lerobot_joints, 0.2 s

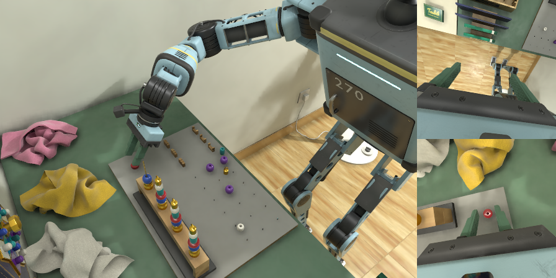R joints 90 47 -66 90 51 -69 -138, 655 -305 56, 52 0 -86, 0 -100 0, 36. L joints 23 128 29 119 134 -89 40, 356 325 352, 0 0 -100, 0 -100 0, 110. Torso joints 400. Base. Camera 821 311 743, -40 -57 -72, -82 57 0
{"right_j1.pos": 89.9, "right_j2.pos": 46.8, "right_j3.pos": -66.3, "right_j4.pos": 90.0, "right_j5.pos": 51.2, "right_j6.pos": -69.1, "right_j7.pos": -137.7, "right_grip.pos": 33, "left_j1.pos": 23.4, "left_j2.pos": 128.1, "left_j3.pos": 28.6, "left_j4.pos": 118.9, "left_j5.pos": 133.9, "left_j6.pos": -88.9, "left_j7.pos": 39.6, "left_grip.pos": 100, "t1.pos": 399.9, "forward.pos": 0.0, "left.pos": 0.0, "turn_left.pos": 0.0}

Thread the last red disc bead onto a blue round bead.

{"right_j1.pos": 89.4, "right_j2.pos": 46.4, "right_j3.pos": -68.4, "right_j4.pos": 88.8, "right_j5.pos": 50.3, "right_j6.pos": -66.6, "right_j7.pos": -136.9, "right_grip.pos": 33, "left_j1.pos": 23.7, "left_j2.pos": 128.1, "left_j3.pos": 28.7, "left_j4.pos": 118.7, "left_j5.pos": 134.0, "left_j6.pos": -89.1, "left_j7.pos": 39.6, "left_grip.pos": 100, "t1.pos": 398.5, "forward.pos": 0.0, "left.pos": -0.2, "turn_left.pos": 0.0}
